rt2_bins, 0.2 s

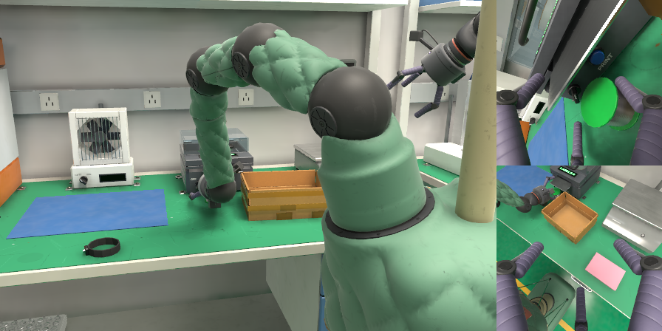R 413 -135 348, 61 44 -66, 78 -48 40, 102. L 755 299 52, 97 3 -25, -9 -87 -48, 102. Camera -550 461 463, 94 -21 -26, -22 -98 0

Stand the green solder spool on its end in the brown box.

0 128 128 128 128 128 128 0 126 138 129 128 128 128 0
